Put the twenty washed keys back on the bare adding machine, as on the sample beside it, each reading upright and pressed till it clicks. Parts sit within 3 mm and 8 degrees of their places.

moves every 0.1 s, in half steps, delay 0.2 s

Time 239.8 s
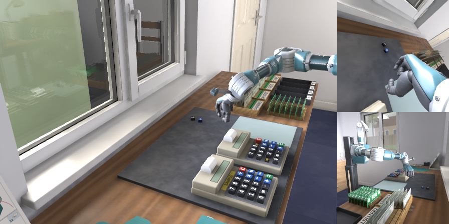C525 R554649547498600499477501597017t517525607i517569607m506544574r490540566l479539559e628590572

R434528583502536498500
R441532573502532498500
R458534553502524500500
R474530530502516502500
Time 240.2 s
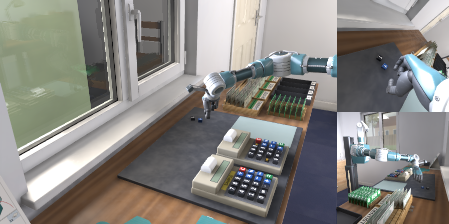C525 R539654565500600499504501600017t517525607i517569607m507544574r490540566l479539559e620592564

R489522513
R498510502
hold
hold
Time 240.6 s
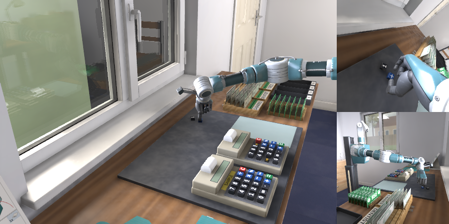C525 R534660572500600500514500599017t517525607i517569607m506544574r490540566l479539559e613596554

hold
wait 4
R502498496
hold
hold
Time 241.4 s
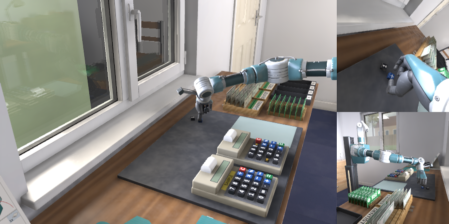C525 R534660572500600500513500599017t517525607i517569607m506544574r490540566l479539559e614596554

hold
R504500498
R504504500500502500500
R504510500
R502512498
R502508498
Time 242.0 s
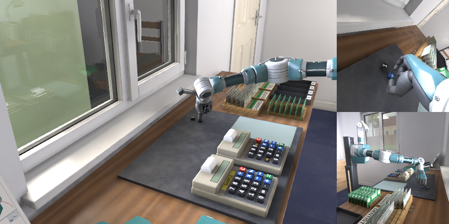C525 R534661572500600500514500599017t517525607i517569607m506544574r490540566l479539559e614597554

R502504498
R504500498
hold
hold
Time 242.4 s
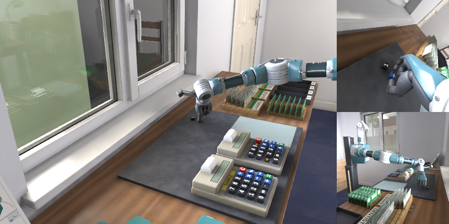C525 R534663572500600500514500599017t517525607i517569607m506544574r490540566l479539559e613598553

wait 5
R504498500
hold
hold
hold
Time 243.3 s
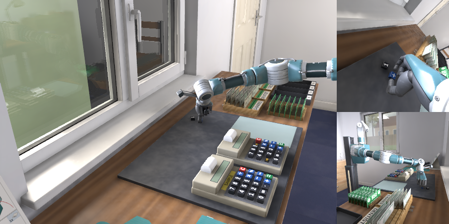C525 R534663572500600500514500599017t517525607i517569607m506544574r490540566l479539559e613598553

Rt500503500i500498500
Rt501505500i501495500
R502498498
Ri500495501
Rt500502500i500495501
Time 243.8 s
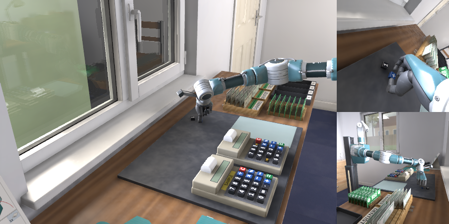C525 R534663572500600500514500599012t517528607i518566607m507544574r490540566l479539559e613598554

Ri501495500
Rt500502500i501494500
Rt500500499i500498499
Rt500503498i500497497m500500498r500500499l500500499
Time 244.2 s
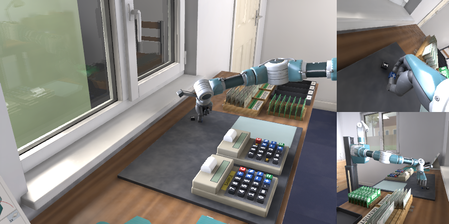C525 R534663572500600500514500599008t518530607i518561609m507544574r490540566l479539559e613598553

Rm500500497r500500497l500500497
R502498498t500505498i501494498m500500497
R502492498i501493497m500500497r500500497
R504486496500498500500t500505498i501492497m500500497r500500497l501501498
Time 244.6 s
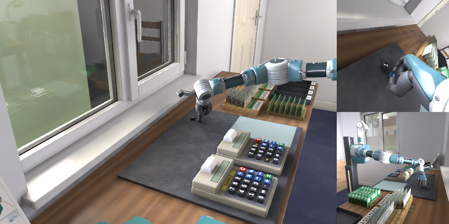C525 R534663572500600500514500599007t518531606i518562608m507544571r490540563l478539557e613598553

R509478487500488500500i502491496m500500497l501501498
R516472477500476500500t501506497m500500497r500501497l501501498
R527468462500458500500e539478559
R536468449500444500500i501492496m500500497r500501497l500500498e547472567
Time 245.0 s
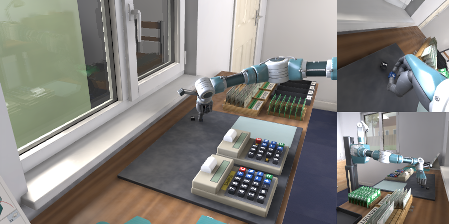C525 R535660570500600500509500600007t518531607i518561609m507544568r490540560l479540555e614597556

R543470438500432500500
R547470432500428500500m500500497r500501498l500500498
R547472430500424500500
R545474430498424500500
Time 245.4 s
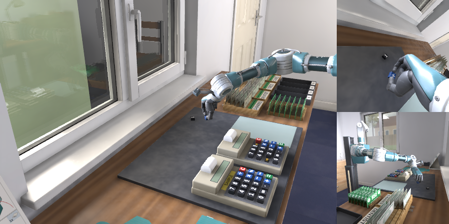C525 R544653558500600501462499593007t519530607i518561609m507544565r490542557l478540553e627591572

R545478430498424498500t499506496m500501499r500501499l500501499e551484540
R547478430500426498500e547482534
R547480430500424500500e549484532
R547482432498424500500
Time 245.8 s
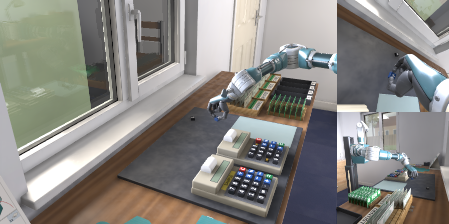C525 R553648544500600501420499560007t518531607i518561609m507545563r490543556l478541551e638587581

R545482432498426500500
R545486432498426498500
R545486432500424500500
R545488432500424500500
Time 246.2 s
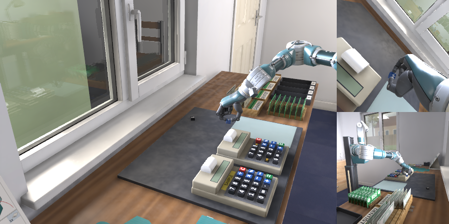C525 R561645532500600501401499517007t518531607i518561609m507545563r490543556l478542551e645586585

R545490432498424500500e515488507
R545492432498426498500
R547498432500426498500
R545504432500426500500
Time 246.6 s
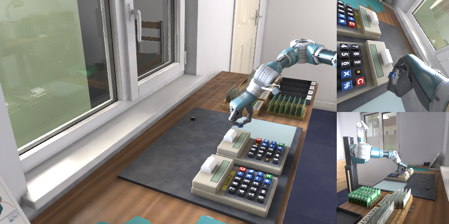C525 R570643519499600501407500464007t518531607i518561609m507545563r490543556l478542551e650585587

R541510439500432500500
R536514445498440500500
R529522458500454498500
R520528470500468500500
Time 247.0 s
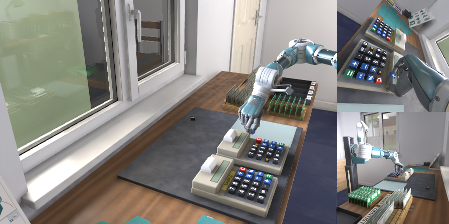C525 R579645506499600501435500424007t518531607i518561609m507545563r490543556l478542551e648584586

R513526483500482500500
R505516492500492500500
R502508498
hold
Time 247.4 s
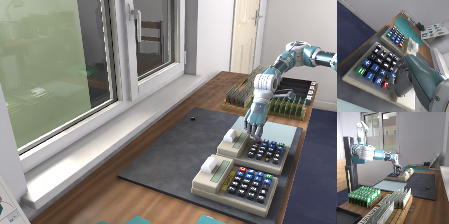C525 R583650501499600501452500412007t518531607i518561609m507545563r490543556l478542551e644587585

hold
hold
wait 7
R500504496498496496500e498498500
R500510494496494494500e492502495
